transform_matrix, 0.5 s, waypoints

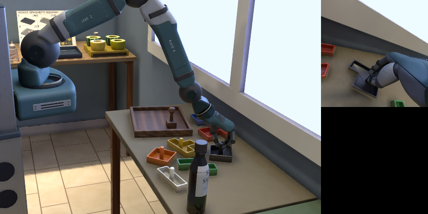R 600 -246 50, 14 16 -98, 73 -68 0, 6, tips 15 35 124, 24 56 125, 6 57 125. Base. Camera -223 -1207 647, 48 80 -35, 87 -50 4
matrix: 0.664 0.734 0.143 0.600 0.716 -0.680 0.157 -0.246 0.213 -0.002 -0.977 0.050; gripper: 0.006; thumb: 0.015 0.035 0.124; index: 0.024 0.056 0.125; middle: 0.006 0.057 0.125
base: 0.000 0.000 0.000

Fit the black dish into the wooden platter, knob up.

matrix: 0.664 0.734 0.144 0.600 0.717 -0.679 0.159 -0.245 0.214 -0.002 -0.977 0.110; gripper: 0.000; thumb: 0.017 0.047 0.121; index: 0.022 0.050 0.123; middle: 0.006 0.051 0.123
